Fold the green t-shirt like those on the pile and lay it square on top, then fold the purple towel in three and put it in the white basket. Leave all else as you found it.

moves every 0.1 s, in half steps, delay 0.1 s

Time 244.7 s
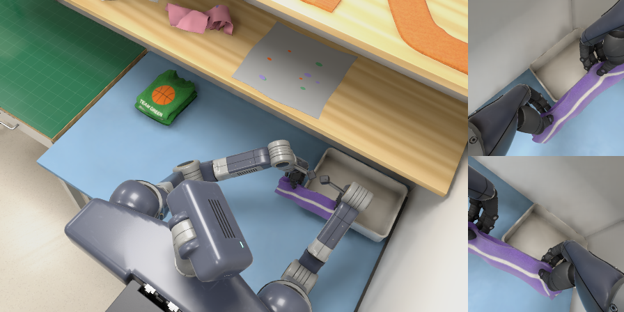C559 R610824398484598485553521582002t519543622i525560625m503559625r487553622l473555609e568816336 L575824418499596473434479428005t517460624i521439626m504440626r487447622l472446609e484802412

B507472499
B505478499
B504484500
B503491500
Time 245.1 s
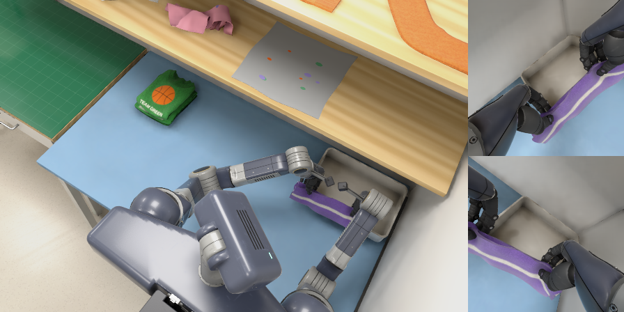C559 R621824393484598485553521582002t519543622i525560625m503559625r487553622l473555609e580816331 L586824414499596473434479428005t517460624i521439626m504440626r487447622l472446609e496802407

B501496500
hold
hold
hold
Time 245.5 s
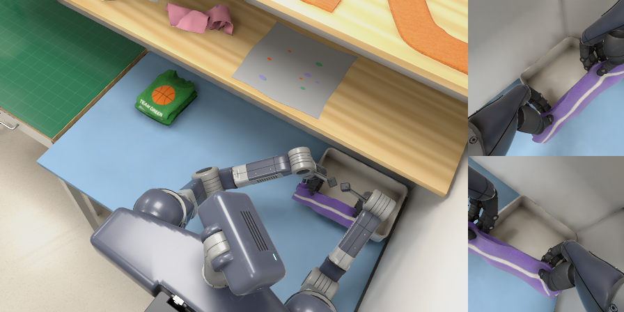C559 R622823393484598485553521582002t519543622i525560625m503559625r487553622l473555609e583816330 L588824413499596472434479428005t517460624i521439626m504440626r487447622l472446609e499802406

hold
hold
hold
hold
R499494499 L499494499
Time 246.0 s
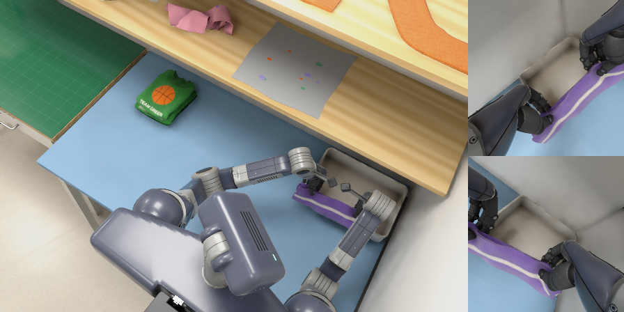C559 R622824393484598485553521582002t519543622i525560625m503559625r487553622l473555609e583816330 L588824413499596472434479428005t517460624i521439626m504440626r487447622l472446609e499802406

R503490497501500499500 L503490497501500499500
R506486497503500497500 L504488499503500497500
R507486499503500497500 L506486500
R508486500503500497500 L508486500502500496500
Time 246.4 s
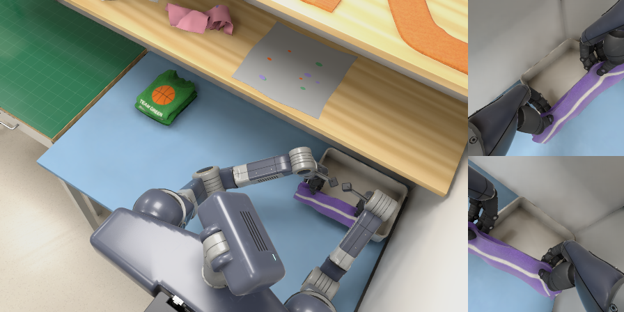C559 R623822393485598486554520582002t519543622i525560625m503559625r487553622l473555609e583816331 L589822413500596474434481428005t517460624i521439626m504440626r487447622l472446609e499802406

R510488502 L511488503
R513492505501502499500 L513492505501500499500
R517494506502502496500 L517494506503500497500
R521498508 L521496511
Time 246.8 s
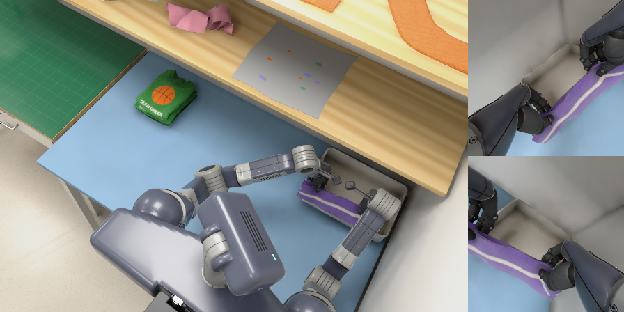C559 R626820394487598488555518582002t519543622i525560625m503560625r487553622l473555609e584815332 L592820414502597474433482428005t517460624i521439626m504440626r487447622l472446609e501800406

R525500512 L525498515500500497500
R530498518501500499500 L530500518
R530498521502502496500 L530500521t500484493i499514495m501508497
R529500523 L527500521500500497500t500480491i499516494m501509496
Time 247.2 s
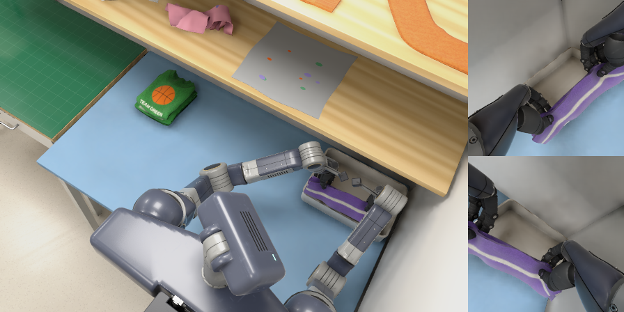C559 R633820398488599488555516582002t519543622i525560625m503560625r487553622l473555609e587812334 L598820418503597475433483428005t517460624i521439626m504440626r487447622l472446609e505797407

R523502519 L523500519t501477489i499518493
R518504516 L518504516501500499500t502474487i499520492m500511495
R514508512 L513508515t501475488m500510495
R511514512 L509516513501500499500t500483493i500515495m500508497
